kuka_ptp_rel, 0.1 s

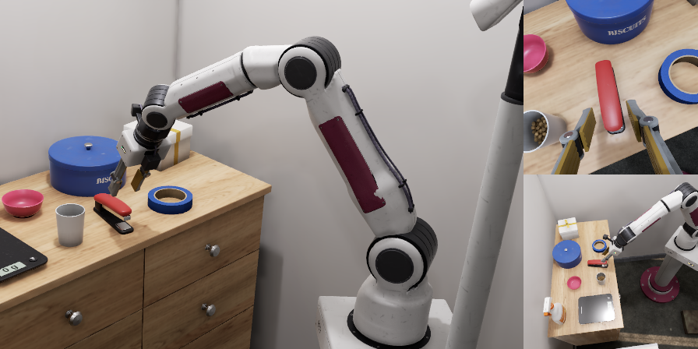R joints 28 30 92 -27 33 -131, 569 -369 115, 28 -43 -86, -84 -54 0, 46. Camera 464 1302 921, -11 -90 -41, -99 8 9

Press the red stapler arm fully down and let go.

PTP_REL {A1 -0.21, A2 -2.51, A3 2.19, A4 0.13, A5 0.37, A6 0.01}
GRIP(82.5)
